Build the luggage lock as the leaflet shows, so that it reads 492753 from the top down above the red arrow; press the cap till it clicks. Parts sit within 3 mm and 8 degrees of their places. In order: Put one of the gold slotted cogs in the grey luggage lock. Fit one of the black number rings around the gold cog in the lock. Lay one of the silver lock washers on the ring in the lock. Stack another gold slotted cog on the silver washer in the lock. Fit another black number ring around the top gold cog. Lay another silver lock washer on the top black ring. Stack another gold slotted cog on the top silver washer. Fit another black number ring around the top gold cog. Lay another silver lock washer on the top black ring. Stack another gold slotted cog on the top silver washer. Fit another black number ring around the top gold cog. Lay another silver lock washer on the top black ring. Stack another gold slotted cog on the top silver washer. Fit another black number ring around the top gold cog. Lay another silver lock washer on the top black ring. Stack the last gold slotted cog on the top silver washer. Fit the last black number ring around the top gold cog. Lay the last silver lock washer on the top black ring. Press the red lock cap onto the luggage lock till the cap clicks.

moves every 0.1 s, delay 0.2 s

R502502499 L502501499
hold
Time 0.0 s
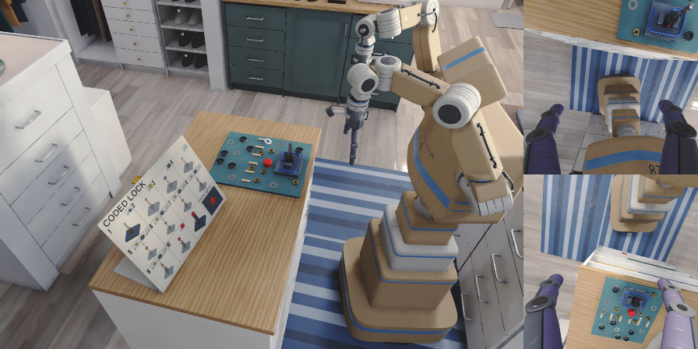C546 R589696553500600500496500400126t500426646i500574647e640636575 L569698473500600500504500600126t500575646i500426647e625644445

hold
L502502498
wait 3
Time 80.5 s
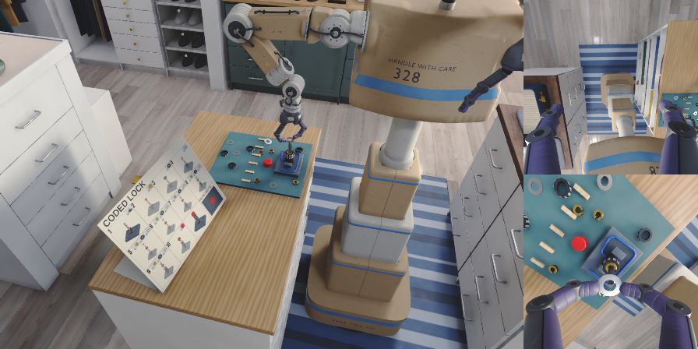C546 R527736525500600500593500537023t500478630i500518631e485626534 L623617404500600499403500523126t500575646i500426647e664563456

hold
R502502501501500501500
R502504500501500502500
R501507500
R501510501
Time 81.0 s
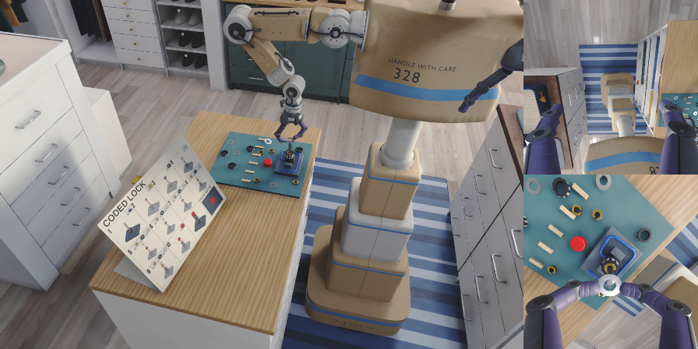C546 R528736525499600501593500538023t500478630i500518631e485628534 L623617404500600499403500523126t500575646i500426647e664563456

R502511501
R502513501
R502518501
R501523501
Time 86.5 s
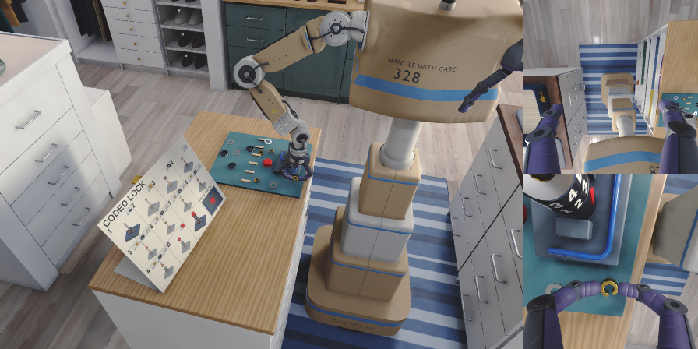C546 R532763500500600500599500484019t500480630i500516631e492658517 L623617404500600499403500523126t500575646i500426647e664563456

R497459524500472500500
R496461526500466500500
R496467527500463500500
R497473527500462500500
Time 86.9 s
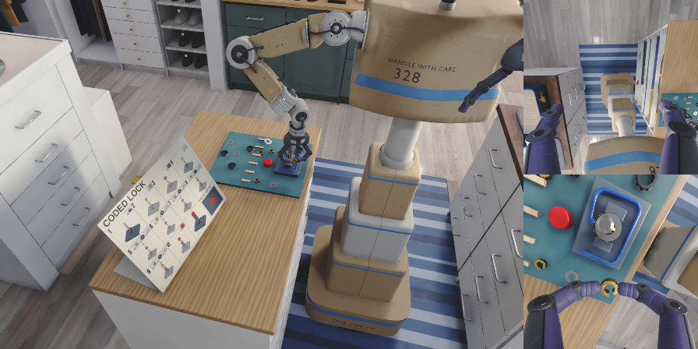C546 R531746509500600500598500518019t500480630i500515631e486645524 L623617404500600499403500523126t500575646i500426647e664563456

R497483526500463500500
R497491525500465500500
R498498520500472500500
R499501515500479500500
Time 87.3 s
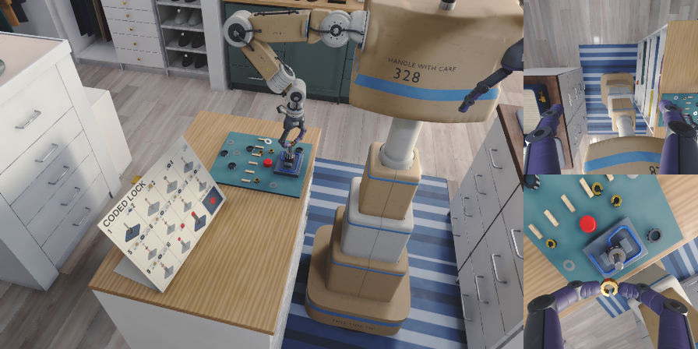C546 R529736520500600500575500567019t500480630i500515631e485630532 L623617404500600499403500523126t500575646i500426647e664563456

R499503509500487500500
R500503505499494500500
hold
hold
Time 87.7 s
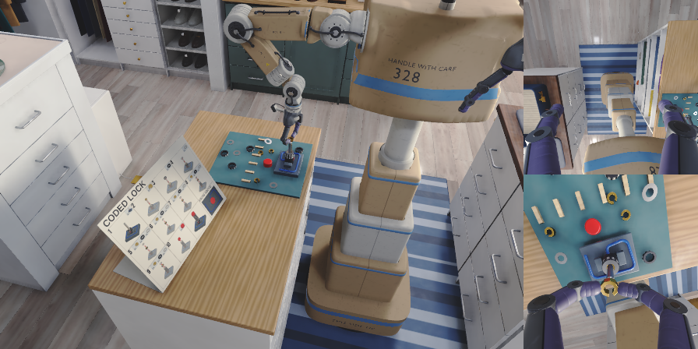C546 R528736525500600500554500584019t500480630i500515631e485627534 L623617404500600499403500523126t500575646i500426647e664563455

R502501501
hold
Rt500502499i500497499
R501503501t500503498i500495498
R501506501500501500500
R501507501i500495498
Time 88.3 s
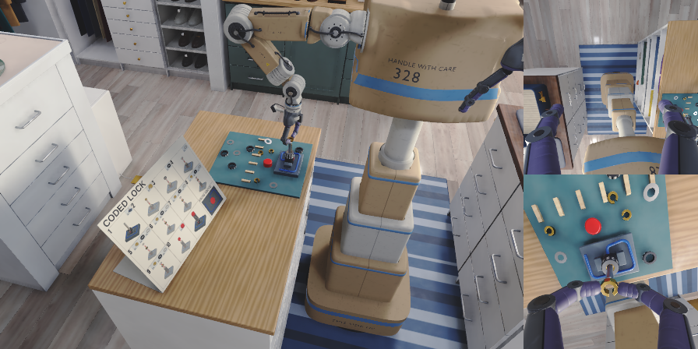C546 R528736525500600500554500584019t500480630i500515631e485627534 L623617404500600499403500523126t500575646i500426647e664563456

R501508501t500503499
R501510501
R502511501
R502512501
